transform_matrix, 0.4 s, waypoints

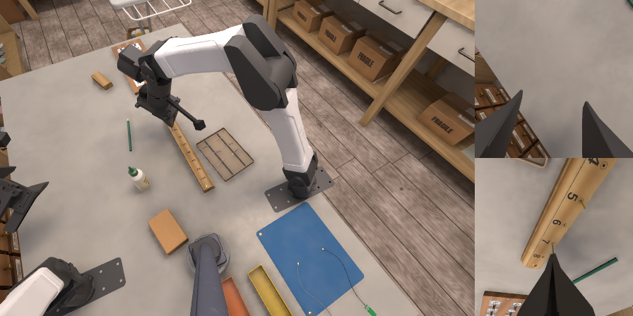R 392 -34 53, 25 23 -94, -68 74 0, 0. L 320 315 129, 54 -7 -84, -67 -64 -38, 75. Camera -100 -28 628, 45 -21 -87, -42 -91 0
right matrix: -0.693 -0.676 0.252 0.392 -0.636 0.737 0.229 -0.034 -0.341 -0.002 -0.940 0.053; gripper: 0.000
left matrix: 0.515 -0.666 0.539 0.320 -0.763 -0.643 -0.065 0.315 0.390 -0.378 -0.840 0.129; gripper: 0.075

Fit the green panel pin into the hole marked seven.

right matrix: -0.693 -0.676 0.252 0.394 -0.636 0.737 0.229 -0.033 -0.341 -0.002 -0.940 0.051
